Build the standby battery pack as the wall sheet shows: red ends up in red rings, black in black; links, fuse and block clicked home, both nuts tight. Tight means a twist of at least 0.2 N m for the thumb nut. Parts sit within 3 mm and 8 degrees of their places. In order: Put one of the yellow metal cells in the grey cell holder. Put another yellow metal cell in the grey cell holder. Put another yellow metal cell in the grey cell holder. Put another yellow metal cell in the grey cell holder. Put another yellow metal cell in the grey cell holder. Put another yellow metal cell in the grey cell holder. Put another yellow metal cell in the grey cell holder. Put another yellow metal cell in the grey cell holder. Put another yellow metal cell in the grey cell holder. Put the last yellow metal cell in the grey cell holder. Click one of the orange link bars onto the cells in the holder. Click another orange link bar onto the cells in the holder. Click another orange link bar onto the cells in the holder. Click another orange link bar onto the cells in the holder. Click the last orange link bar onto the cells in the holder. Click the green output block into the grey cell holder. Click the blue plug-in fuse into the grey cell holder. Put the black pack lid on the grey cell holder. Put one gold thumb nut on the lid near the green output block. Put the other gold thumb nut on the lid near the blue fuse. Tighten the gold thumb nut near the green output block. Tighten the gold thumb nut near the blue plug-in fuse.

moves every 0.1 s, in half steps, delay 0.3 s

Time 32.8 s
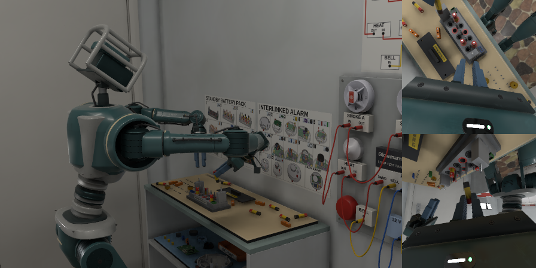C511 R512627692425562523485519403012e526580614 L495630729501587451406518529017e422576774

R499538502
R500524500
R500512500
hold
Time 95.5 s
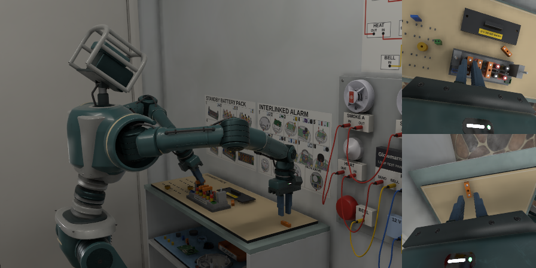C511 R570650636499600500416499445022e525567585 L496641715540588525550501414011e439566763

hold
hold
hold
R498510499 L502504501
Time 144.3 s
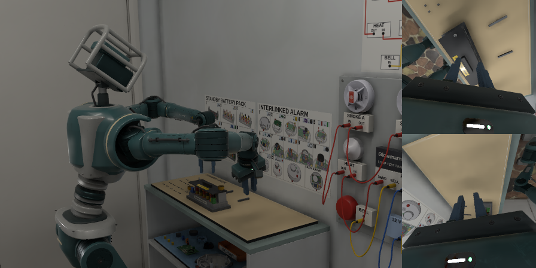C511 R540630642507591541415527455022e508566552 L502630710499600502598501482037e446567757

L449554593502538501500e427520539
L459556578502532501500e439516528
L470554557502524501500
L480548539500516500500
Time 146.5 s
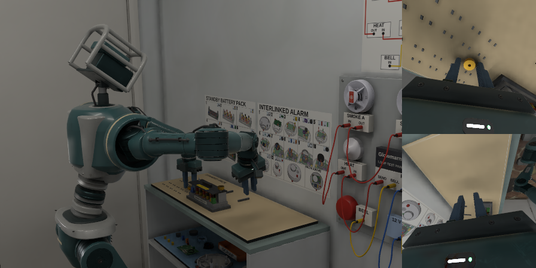C511 R540630642507591541415527455022e508566552 L482659747498600501576502435037e418580775

hold
L500498500
R498494503498494499500 L500490500500498500500
R494488510496486495515 L502478497500496500500
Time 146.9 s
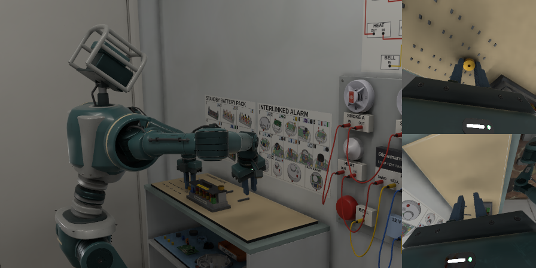C511 R540630642507591541415527455022e508566552 L482659747498600501576502435025e418581775

R488484523490472489500 L505460492500490500500
R482484536486458484500e526470541 L506442483500484500500
R472486551482440479500e534458558 L513426468500468500500
R465490561479428477500 L520420454500454500500
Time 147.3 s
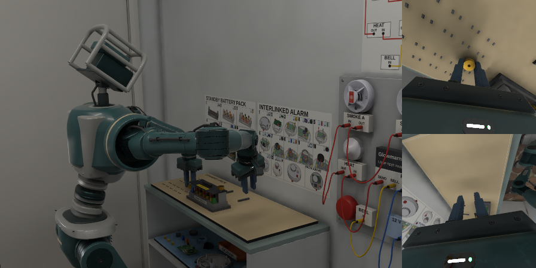C511 R540628644506592539418527449029e508565553 L482656747498600501577502436025e418580775

R461496568476418478500 L527428439500442500500
R462500570477414480500 L529442433500436500500e548470476
R461502572478414483500 L528462435500436500500e551474473
R461506572478414486500 L525480442500442500500
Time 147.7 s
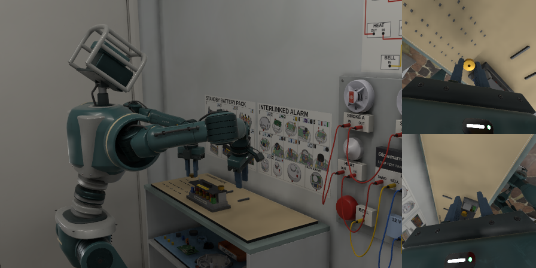C511 R534625654505596529454528416037e515558565 L486641739498600501591502458025e420574774

R460510569479412489500 L519496455499452502500
R462514566479414491500e513492606 L514504466500464500500
R467518559482424495500e507498597 L510510478498476499500
R471520553485434497500e504506583 L506510487498486499500
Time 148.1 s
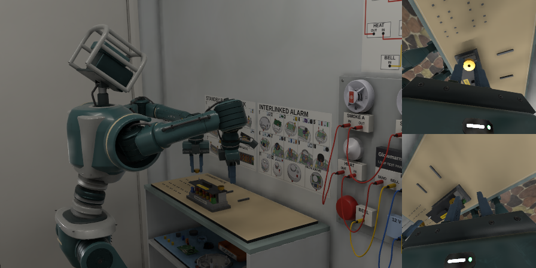C511 R526626669502599515516514402037e522553586 L491634727498600502600502501025e430569769

R477520540488446500500e501512565 L503506495
R483520530493458500500
R490518520494474501500
R495514511497484501500
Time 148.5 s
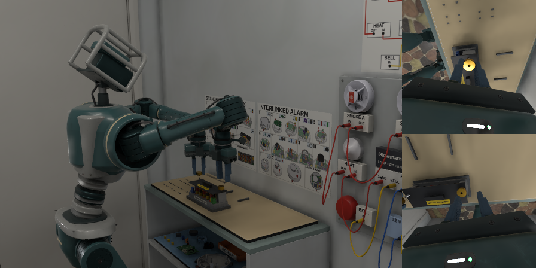C511 R519630681501600503564502423037e524553607 L493636723498600501599502516025e435570766

hold
R500502500
R500500500
hold
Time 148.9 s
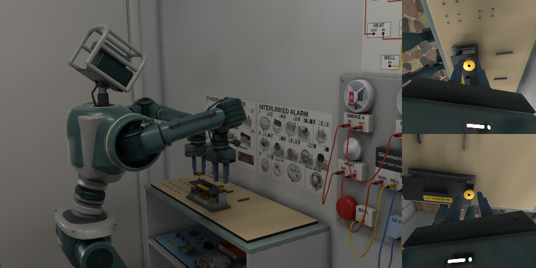C511 R517633685500600499577500436037e524555615 L493636722498600501599502516025e435570766

hold
R500508500 L498502499502500501500
R500516500 L497506501
R500524500 L499508502
R500524500 L500508500501500503500
R498522499 L500508500
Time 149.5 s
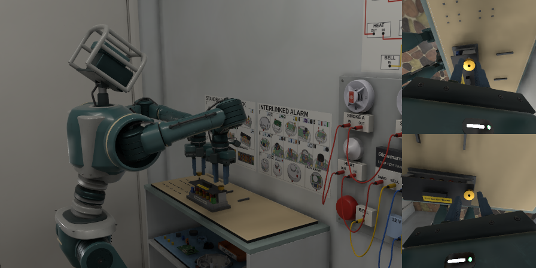C511 R517634685500600499577500436037e524556615 L493637722498600501599502516025e435570766

R500518500 L498508499
L500510500
R500504500 L500512500
L500514500
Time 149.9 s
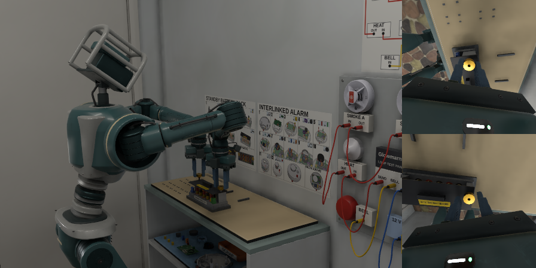C511 R517639685500600499577500436037e524558615 L493638723496600502599503516025e436571766

L498512499
hold
L497504501
hold
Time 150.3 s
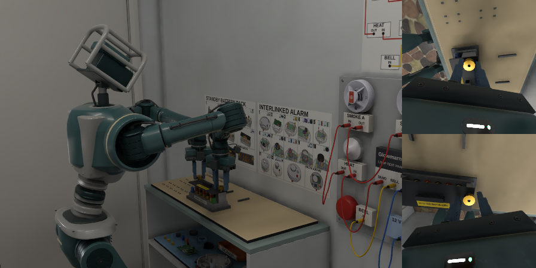C511 R517640685500600499577500436037e524559616 L493641722497600502599503516025e436572766

hold
R500500500498500499463
hold
R500498500500500500500
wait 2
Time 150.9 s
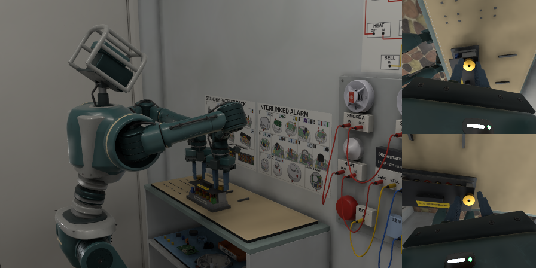C511 R517640685500600499577499436037e524559616 L493641722497600502599503516025e436572766

hold
hold
hold
R500502500500514500500
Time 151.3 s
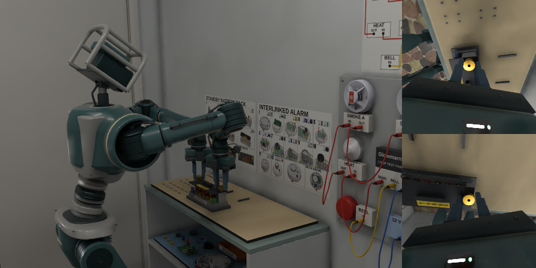C511 R517640685500600499577499436025e524559616 L493641722497600502599503516025e436572766

R500504500500542500500
R500504500500574500500e496490509 L497504501500514500500
R500504500500598500500 L497504501499542502500
R500504500498610499500 L497504501499576502500
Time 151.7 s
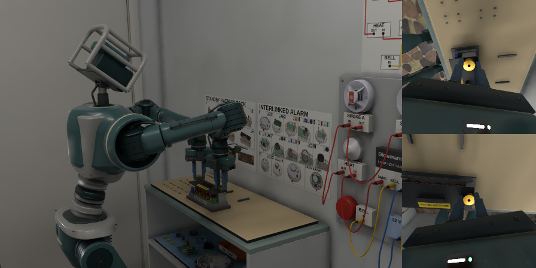C511 R517640685500600499574499433023e524559616 L493641722497600502599503516025e436572766

R500504500500614500500 L497504501499604502500
R500504500500616500500e495484508 L499504502498618503500
R500504500500616500500 L499504502498624503500
R500504500500616500500 L499504502498624503500
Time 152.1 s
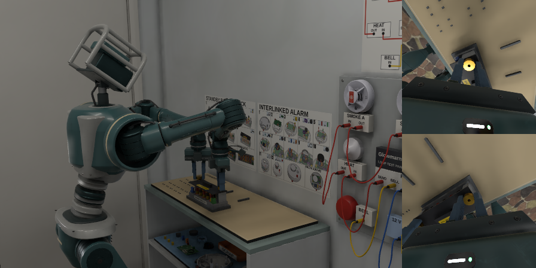C511 R517640685500600499510499401023e524556617 L493641722497600502598503479025e436572766

R500504500500616500500 L499504502499626502500
R500504500498616499500e491480513 L499504502499626502500e498498499
R500504500498616499500 L499504502498626503500
R500504500500616500500 L500504500498624503500
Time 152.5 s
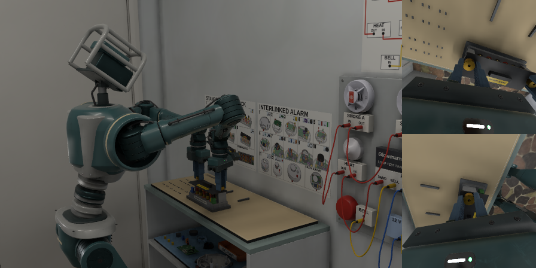C511 R517640685500600499434499425023e523553618 L493641723497600502547503412025e435573766

R500504500500616500500 L500504500498624503500
R502504501498616499500 L500504500496626502500
R502504501498616499500e497496505 L500504500496626502500
R502504501499616497500 L500504500496624502500e500498500
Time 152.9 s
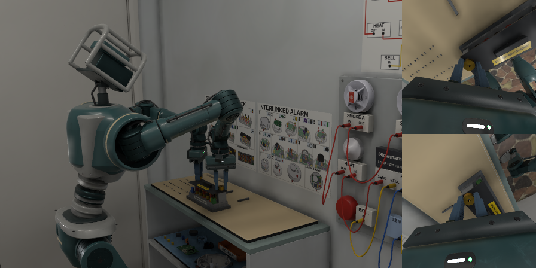C511 R517640685500600499401500488023e521550620 L493641723497600502472501404025e435573766

R502504501501616498500e501504498 L500504500496624502500
R502504501501616498500 L500504500496624502500
R502504501498616499500e501502503 L499504497498624503500
R502504501498616499500e502504501 L498504499498626503500
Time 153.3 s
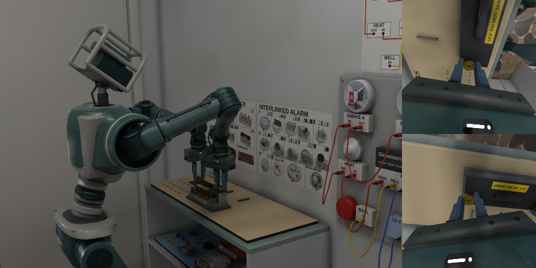C511 R517640685500600499431501572023e520548621 L493641723497600502404498472025e435573766

R502504501500616500500 L498504499498626503500
R502504501501614498500e503506499 L498504499498598503500
R502504501499616497500 L498504499499552502500
R502504501498616499500 L498504499501516503500
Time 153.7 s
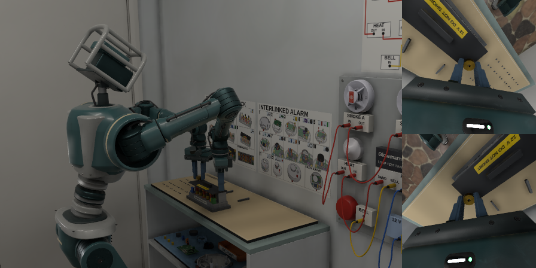C511 R517640685500600499506501600023e520548621 L493641723498600502417497556025e435573766

R500504500500616500500
R501504498500590500500
R500504500498548499500
hold
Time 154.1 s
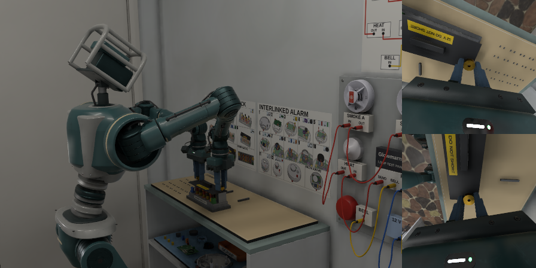C511 R517640685500600499577501564023e520547621 L493641723498600502441497581025e435573766

R500504500500502500500
hold
hold
R500504500500500500511 L498504499499500502510
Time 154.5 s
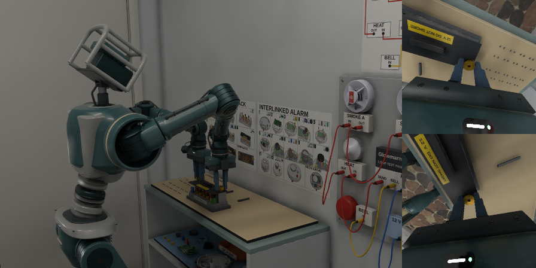C511 R517640685500600499593500537023e519545622 L493641723498600502441497581025e435573766

L498504499499500502509
hold
hold
R500500500500484500500 L500498500502484501500
R500500500500456500500 L500498500503456499500
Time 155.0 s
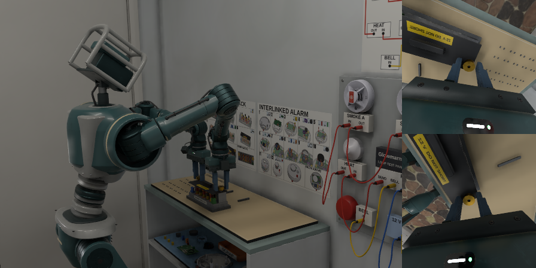C511 R517640685500600499593500537033e519545622 L493642723497600501441497581033e435573766

R502498501500426500500 L500498500501424498500
R500498500500404500500 L500498500501398498500
R500498500499392502500e506512494 L500500500501382498500e500494500
R500498500499388502500 L500500500503376499500
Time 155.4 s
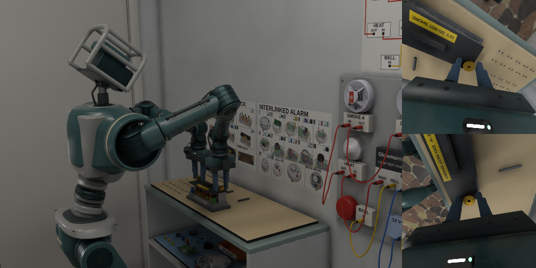C511 R517640685500600499583501555034e519546622 L493641723497600502426496567034e436573766

R501498503502386501500 L500498500501376498500
R500500500502386501500 L500500500500376500500
R500500500500386500500 L500502500500376500500
R500500500500386500500 L500500500503376499500
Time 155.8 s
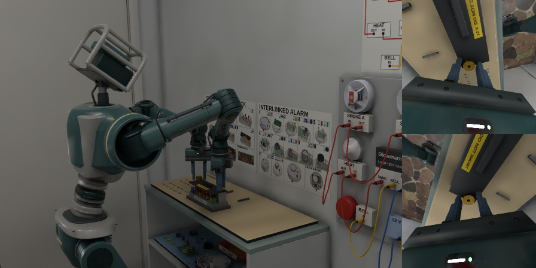C511 R517640685500600499522501598034e521549620 L493641723497600502401497489034e436573766

R500500500500386500500 L500500500503376499500e501492498
R500500500500386500500 L500500500503376499500
R500500500500388500500 L500500500503376499500
R500500500500388500500 L499500502503374499500
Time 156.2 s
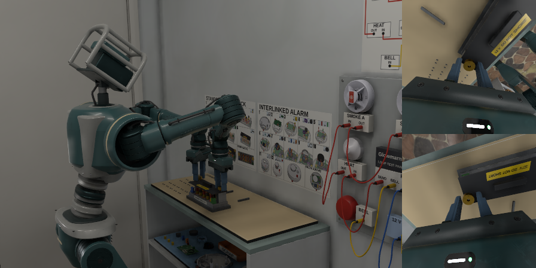C511 R517640685500600499452501588034e523553618 L493641723497600502436499423034e435573766

R500500500499386502500e504510498 L500500500501376498500
R500500500499386502500 L500500500501376498500
R502500501502386501500 L500500500503376499500
R500502500502386501500 L500502500503376499500
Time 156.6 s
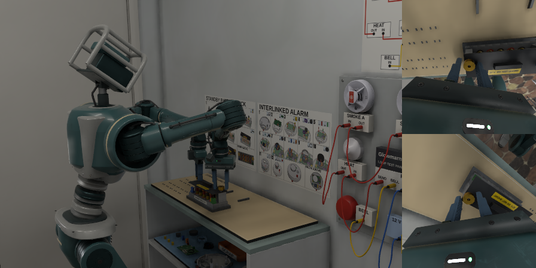C511 R517640685500600499401501516034e524557617 L493641723497600502531503405034e436572766

R500500500500386500500e502510497 L500500500503376499500
R500500500500386500500 L500500500501376498500
R500500500500412500500 L500500500501376498500e500496500
R500500500499456502500 L500500500503376499500
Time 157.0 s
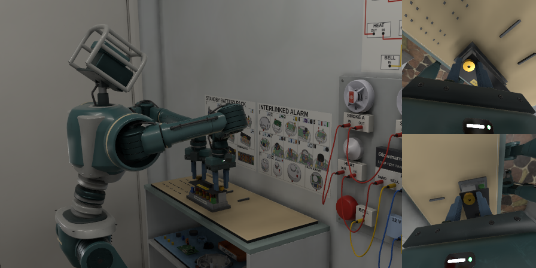C511 R517640685500600499421500439034e525560615 L493641723497600502593503464034e435573766

R500500500500488500500 L500500500502402501500
L500502500500448500500
R500500500500500500500 L500500500
hold
